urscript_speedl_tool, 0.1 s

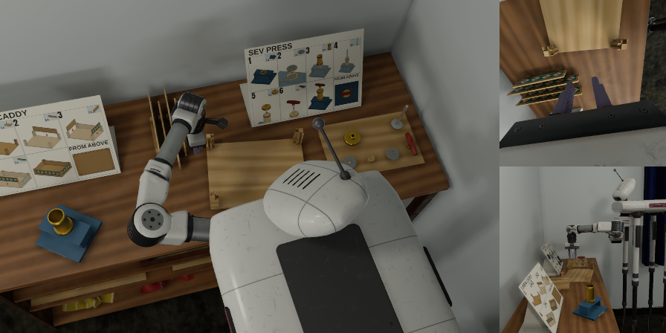R -108 1491 793, 0 100 0, 24 0 -97, 34. Base. Camera 1714, 4 90 44, 100 -4 0

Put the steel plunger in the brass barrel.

speedl(in_tool([0.260, -0.026, 0.007, -0.01, -0.02, -0.31]), a=5)
rq_move(177)
set_base([0.000, 0.000, 0.00])
